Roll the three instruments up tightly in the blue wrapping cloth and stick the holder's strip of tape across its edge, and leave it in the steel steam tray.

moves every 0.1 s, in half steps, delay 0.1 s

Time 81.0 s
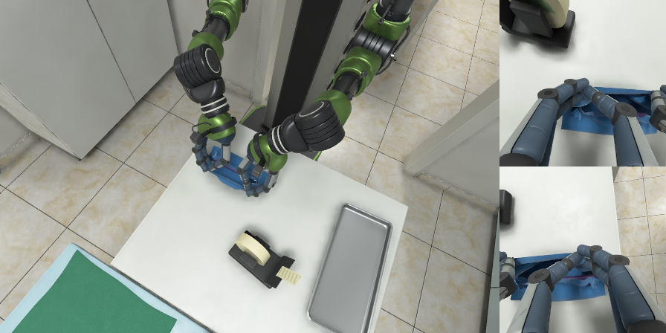C563 R481652329477588458414502550000t500491645i512500645m488503647e492612443 L508651313475588459414498551000t500508645i512500646m488496646e583614396

R533492558457500524500 L533494558457500524500
R532502559458500523500 L535502559460500524500
R532508559461500523500 L535508559461500523500
R532514559465500521500 L535514559466500519500
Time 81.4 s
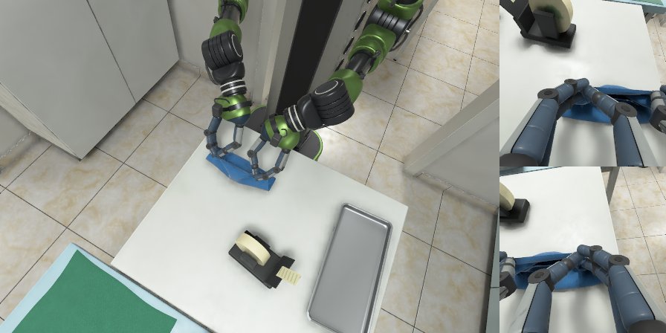C563 R486650338466571438413502550000t500492645i512501645m488503647e496614465 L513650322463571440414499551000t500508645i512500646m488496646e597611415

R532518556471500517500 L534518556471500517500
R530522555476500514500 L533522552476500514500
R528524551480498512500 L529526549480500512500
R524526543485498509500 L526526541484500507500
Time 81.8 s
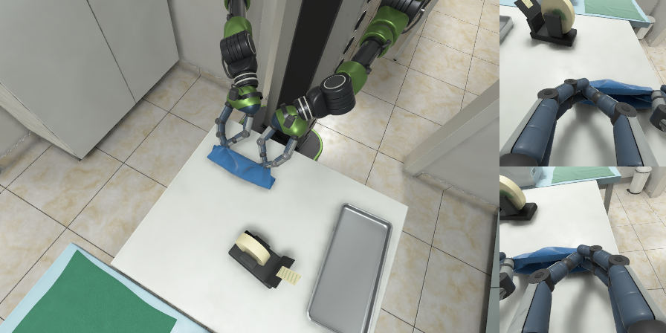C563 R491653347459556428413501550000t500492645i512501645m488503647e496613480 L518653331457556429414499551000t500508645i512500646m488496646e607605428

R521526535491500505500 L522528536
R515526525 L517526527
R514526521 L514524521499500502500
R509520515 L509520515
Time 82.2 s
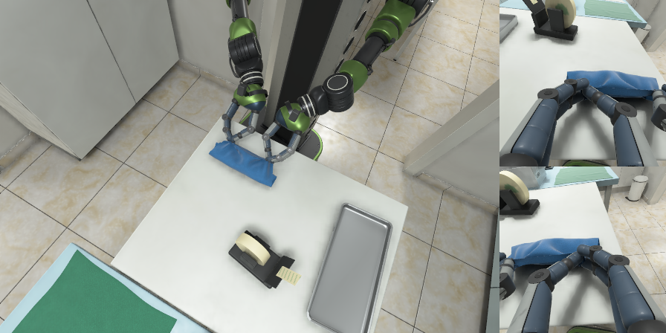C563 R495658353458550425413501550000t500492645i512501645m488503647e493611487 L522658337455551426414499552000t500508645i512500646m488496646e613601433

R507514511 L505514509
hold
R502504504
L502500501
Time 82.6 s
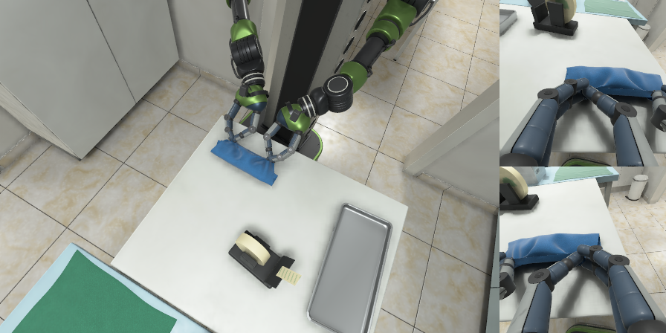C563 R495659354458550425413501550000t500492645i512501645m488503647e493611488 L523660338455550426414499551000t500508645i512500646m488496646e613600433

hold
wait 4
R498500499 L498500499
hold
hold
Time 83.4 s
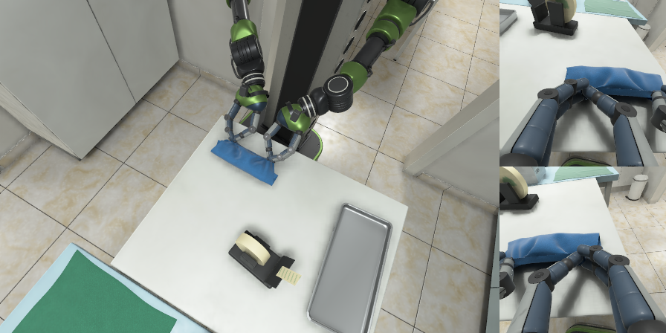C563 R495660354458550425413501550000t500492645i512501645m488503647e493611488 L523660338455550426414499552000t500508645i512500646m488496646e613600433

L501500498
hold
hold
hold
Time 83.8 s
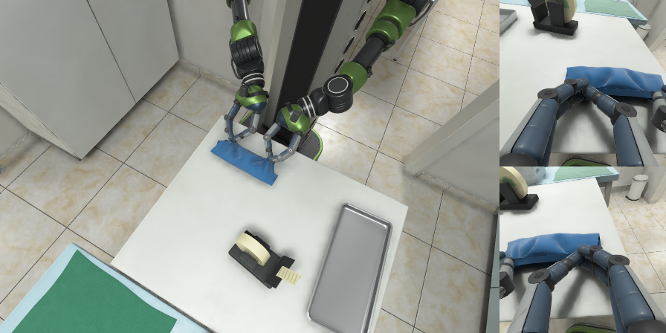C563 R495660354458550425413501550000t500492645i512501645m488503647e493611488 L523660338455550426414499552000t500508645i512500646m488496646e613600433

hold
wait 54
R499500504i500498499 L503500503t500494497i500504498
R498500506t500502499i500503500m500500499 L506502502t500498499i500498500m500501499
R494502511t500494500i500512501m500509500 L512502502t500507500i500488501m500491500
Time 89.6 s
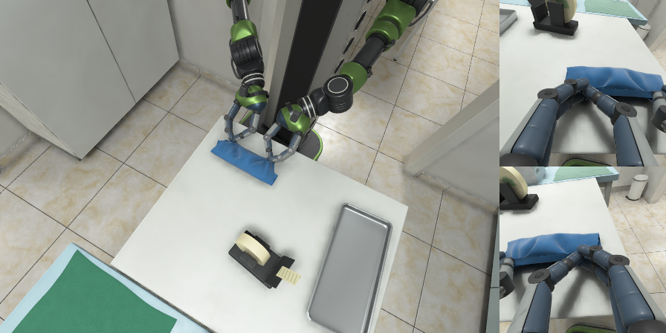C563 R495660354458550425413501550000t500492645i512501645m488503647e493611488 L523660338455550426414499552000t500508645i512500646m488496646e613600433

R493502512t500488501i500518501m500516500 L514502501t500512500i500482500m500485500
R493502512t500488501i500516501m500515500 L514502501t500512501i500482501m500485501
R496502512 L512502502
hold
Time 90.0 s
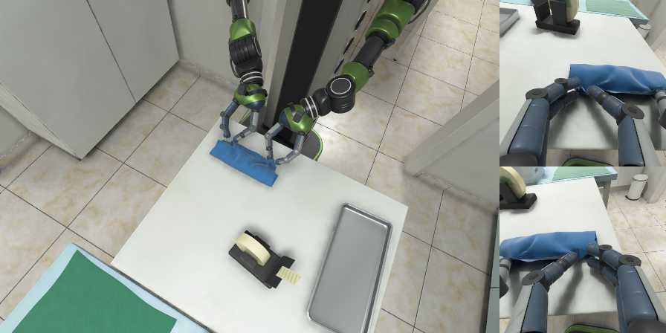C563 R494660356458551425413501550016t500482645i512515646m488516647e493610490 L525660338455550426414499552016t500518645i512486646m488484646e612600436

L503500500i500498500
hold
hold
R502500504 L503498505t500508500i500492500m500492500
R505498509 L507498511t500516500i500484500m500484500
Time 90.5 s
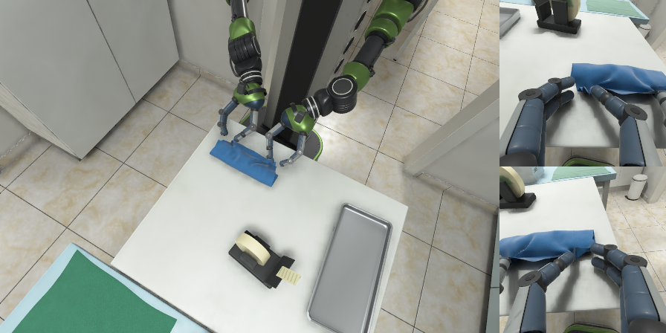C563 R494660357458550425413501550024t500479646i512520647m488520646e493610491 L526660338455550426414499552024t500521646i512480647m488480647e611600436

R511496519501500498500 L511496519501500498500t500517500i500483500m500483500
R515492525505500497500 L514492524505500497500t500511500
R516484528513500493500 L514484527512500492500
R514474527523500488500 L514478527520502488500
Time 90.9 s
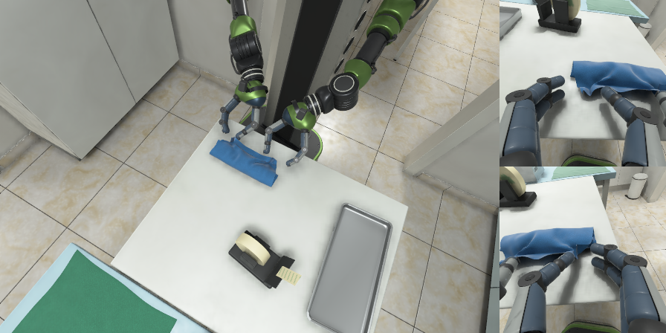C563 R496660360458552426413501550024t500479646i512520647m488520646e492609493 L528660341456552427414499551058t500538646i512463647m488463647e613597439

R502462520531502481500 L509468520525506482500
R483456515536506475500 L504466514526512475500
R450450511540516470500 L498466506516526467500
R420448507538526466500 L490472500505542463500
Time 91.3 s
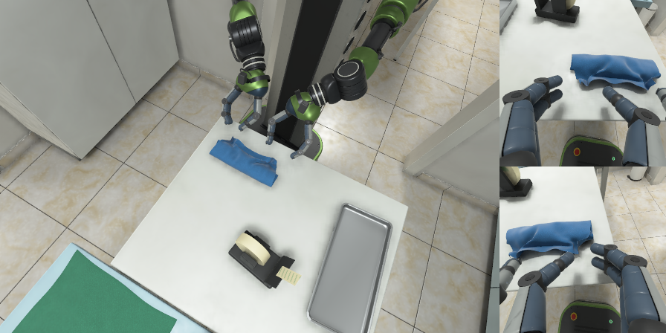C563 R496655364463566435414502551024t500479646i512520647m488520646e493609494 L529655345459564435416500554060t500539646i512462647m488462647e613597440

R383448505535538464500 L485478496489564460500
R360454505530546460500 L479484494476580460500
R354460506526548462500 L477488494466592462500
R365468504520544465500 L477490494462598464500
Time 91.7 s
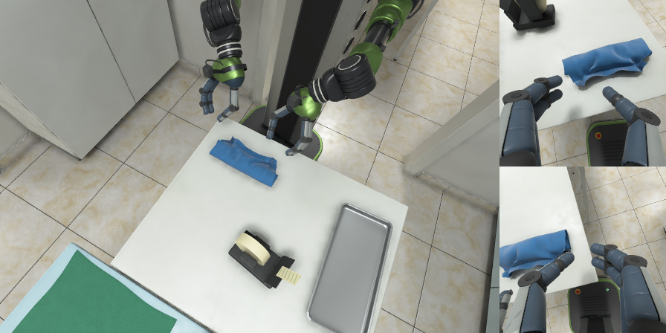C563 R480647365470585457426507567024t500479646i512520647m488520646e501612485 L527651345455572447440520577060t500539646i512462647m488462647e607602435

R394476504516534474500 L477490494461600466500
R425484504509524482500 L477492494460600467500
R459492503505514491500 L477494494457600470500
L475494493456600472500
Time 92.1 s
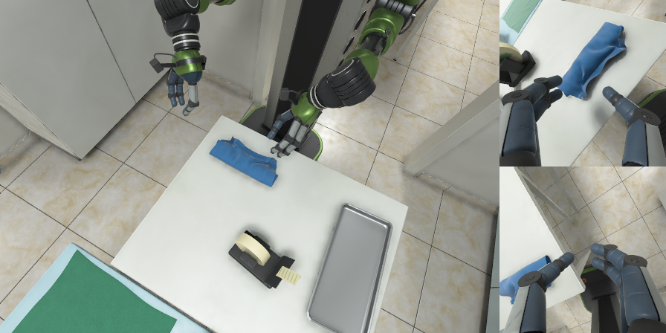C563 R460642366478593472444512582024t500479646i512520647m488520646e500614471 L523650344443571460497547588060t500539646i512462647m488462647e601608424

L475494493455600474500
L473494491456600475500
L473494491456600475500
L472496490459600474500
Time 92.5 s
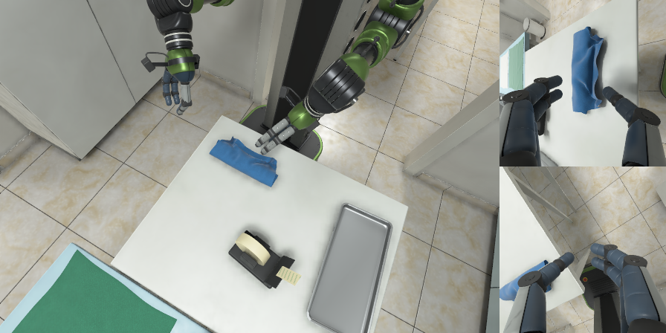C563 R458642367479594473446512583024t500479646i512520647m488520646e500614470 L518649343435572477551564558060t500539646i512462647m488462647e597611413

L473496491459602474500
L472496493462602474500
L474496494465604474500
L475494496467604474500
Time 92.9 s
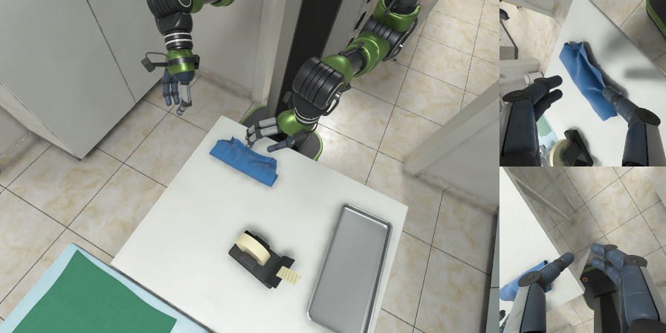C563 R458642366479594473446512584024t500479646i512520647m488520646e500614470 L513649341440580500580560493060t500539646i512462647m488462647e589614402

L475496496467604474500
L475496496468604476500
L474498497469606478500
L474496497471606479500
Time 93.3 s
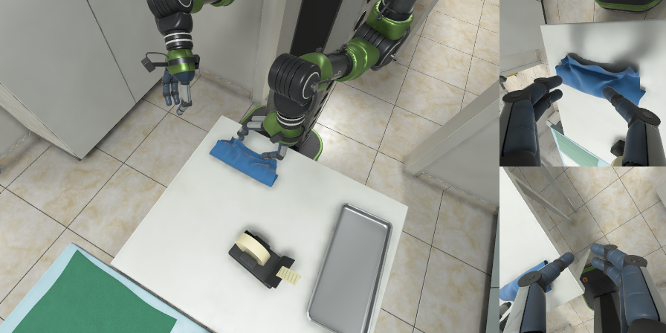C563 R458642366479594473446512584024t500479646i512520647m488520646e500614470 L509648341456589515569544442060t500539646i512462647m488462647e585614397

L474498497469606480500
L474498497468606482500
L474500497467606484500
L473500499466604485500
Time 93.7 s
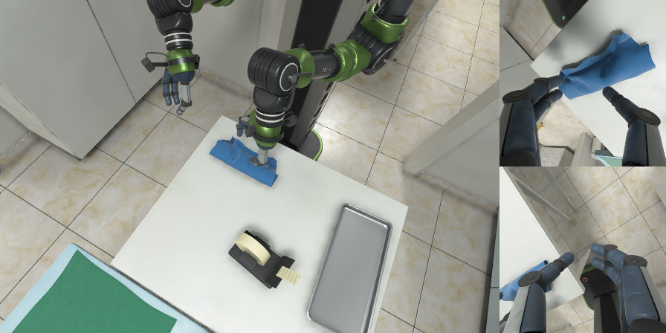C563 R458642366479594473446512584024t500479646i512520647m488520646e500614470 L504648340482597519516522404060t500539646i512462647m488462647e580614393

L476500498467596486500
L480502499470584489500
L484502500476564491500
L489500501484544495500
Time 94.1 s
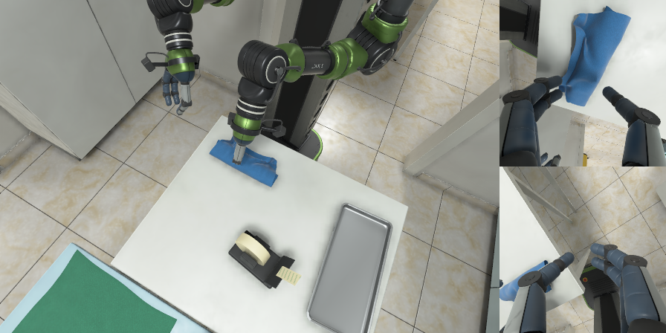C563 R458642366479594473446512584024t500479646i512520647m488520646e500614470 L500649339498600506463505407060t500539646i512462647m488462647e581614394

L493500499490524497500
hold
hold
hold
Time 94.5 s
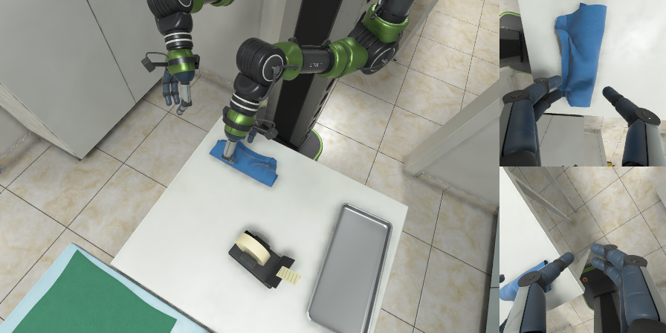C563 R458642366479594473446512584024t500479646i512520647m488520646e500614470 L499649339500600500449500414060t500539646i512462647m488462647e581614394

hold
hold
L503498503
R503498503
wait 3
L502508501
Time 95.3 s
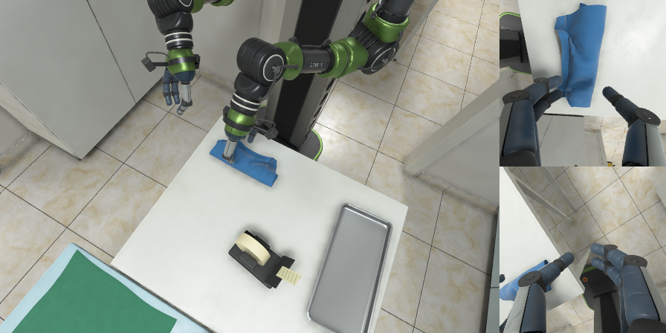C563 R458642367479594473446512584024t500479646i512520647m488520646e500614470 L499649339500600500450500414060t500539646i512462647m488462647e582614394

L502520501
L502538501
L502550501
L500552500
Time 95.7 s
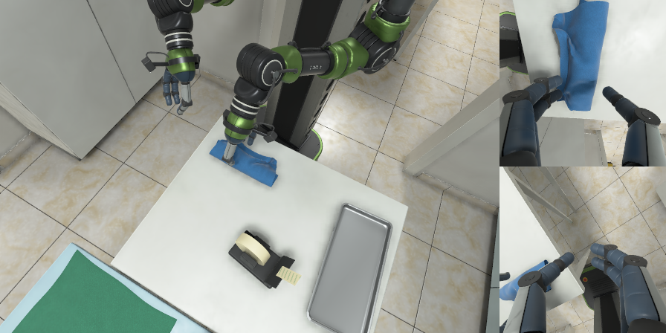C563 R458642367479594473446512584024t500479646i512520647m488520646e500614470 L499654339500600500450500414060t500539646i512462647m488462647e583614395

L502546501
L502538501
L502530501
L502522501
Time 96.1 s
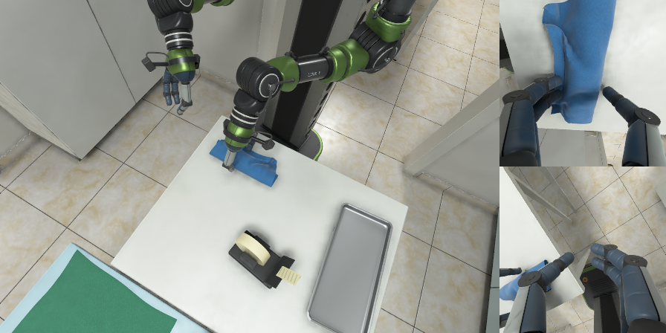C563 R458642367479594473446512584024t500479646i512520647m488520646e500614470 L499661339500600500450500414060t500539646i512462647m488462647e583614395

L500516500
hold
hold
hold
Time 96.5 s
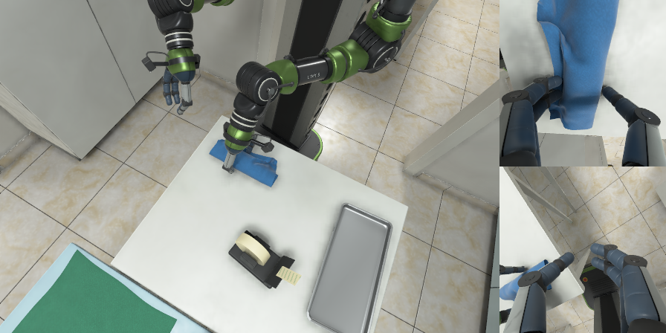C563 R458642367479594473446512583024t500479646i512520647m488520646e500614470 L499663339500600500450500414060t500539646i512461647m488461647e583614395

Lm500501500
Li500501500
hold
Lt500492500i500509500m500508500
Lt500488500i500512500m500512500
Lt500488500i500512500m500512500
Lt500498500i500501500m500501500
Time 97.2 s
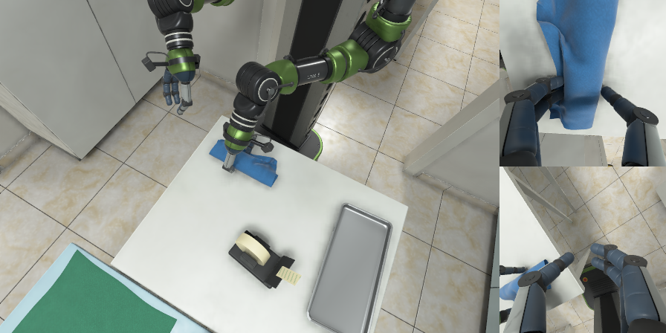C563 R458642367479594473446512584024t500479646i512520647m488520646e500614470 L499663339500600500450500414050t500534646i512467647m488467647e583614395

Lt500495499i500504500m500503500
Lt500491498i500506499m500506499
Lt500490498i500508499m500507499
Li500507499
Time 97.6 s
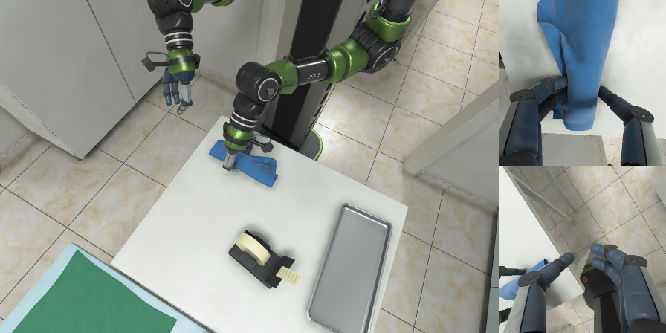C563 R458642367479594473446512584024t500479646i512520647m488520646e500614470 L499663339500600500450500414040t500528645i512472646m488472646e583614395

hold
hold
hold
hold
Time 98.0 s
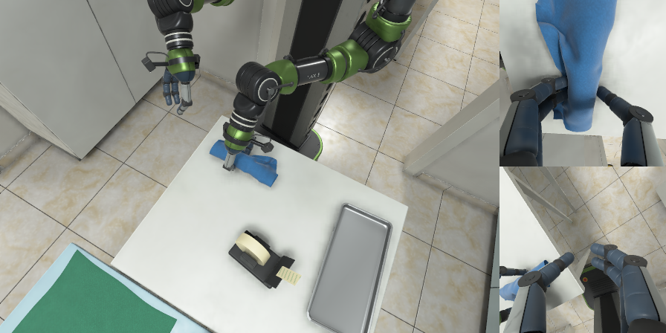C563 R458642367479594473446512584024t500479646i512520647m488520646e500614470 L499663339500600500450500414039t500528645i512472646m488472646e583614395

hold
L505504507
L508504512
L515502523
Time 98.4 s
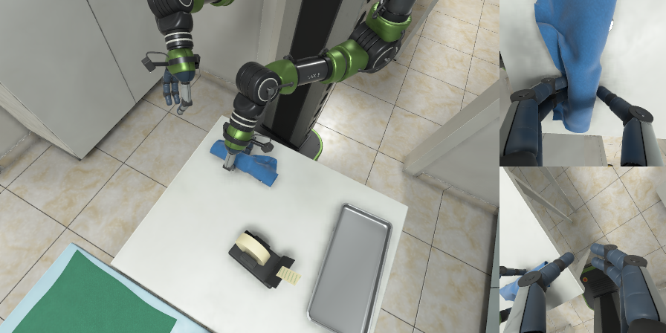C563 R458642367479594473446512584024t500479646i512520647m488520646e500614470 L499663339500600500450500414039t500528645i512472646m488472646e583614395

R502498501 L521502535m500506499
L531502548i500507499
L534502556
L538502561
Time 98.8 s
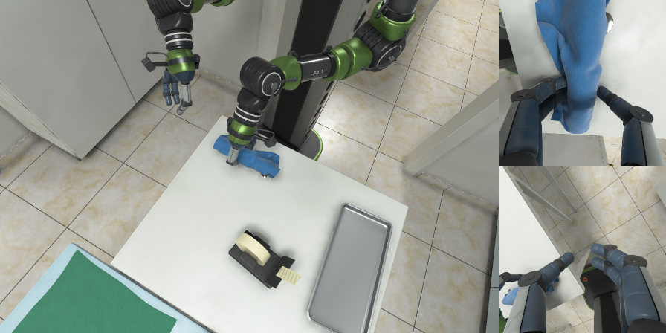C563 R458642366479594473446512584024t500479646i512520647m488520646e500614470 L502663343500600500450500414039t500528645i512473646m488473646e587614397

L538502564m500506499
L536502560
L531502554
L526502541t500490498
